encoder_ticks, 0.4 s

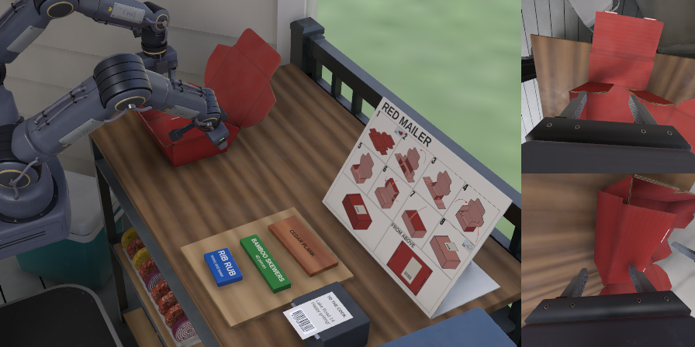R joints 22 41 24 99 2 24 -19, 555 -123 948, 34 54 -77, -22 84 49, 76. L joints -50 61 -65 90 -142 -61 75, 504 129 948, -3 0 -100, 100 5 -3, 78. Torso joints 548. Base. Camera -73 -1542 2043, 37 69 -62, 88 -47 1
2293,2510,2319,3178,2073,2318,1836,76,1484,2746,1313,3073,430,1351,2900,78,548,0,0,2048

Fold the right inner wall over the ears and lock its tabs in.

2342,2544,2383,3182,2090,2295,1780,56,1483,2744,1314,3079,434,1359,2896,89,547,0,0,2048
